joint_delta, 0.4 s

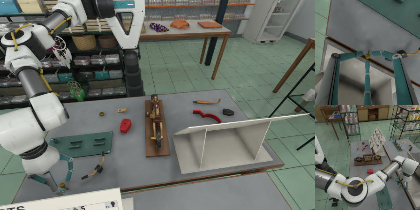R joints 78 29 -89 63 75 -77 -52, 751 -271 856, 12 -7 -99, 4 100 -7, 32, tips 0 -22 199, 20 11 200, -19 11 199. Torso joints 394. Base. Camera 961 45 1411, -71 10 -69, 14 99 0

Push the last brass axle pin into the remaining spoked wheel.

R499500500500499501501479t500510501i489493500m510494501
